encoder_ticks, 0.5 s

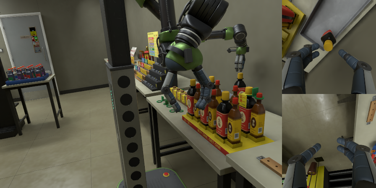R joints 97 5 114 -41 -104 -99, -40 -641 359, -3 -21 -98, 99 -17 1, 42, tips 0 -30 145, 12 29 147, -12 29 146. L joints -27 35 55 -36 -72 -113, 662 -8 269, -1 0 -100, 83 56 -1, 50, tips 0 34 145, 12 -33 147, -12 -33 147. Torso joints 836. Base. Camera -257 -1060 536, 22 93 -29, 96 -26 -10
3152,2100,3347,1578,862,924,42,0,-30,145,12,29,147,-12,29,146,1741,2444,2676,1637,1225,763,50,0,34,145,12,-33,147,-12,-33,147,836,0,0,2048

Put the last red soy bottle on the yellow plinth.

3152,2100,3347,1578,862,924,42,0,-29,145,12,29,147,-12,29,146,1741,2455,2586,1617,1293,824,31,0,25,145,12,-23,147,-12,-23,147,836,0,0,2048
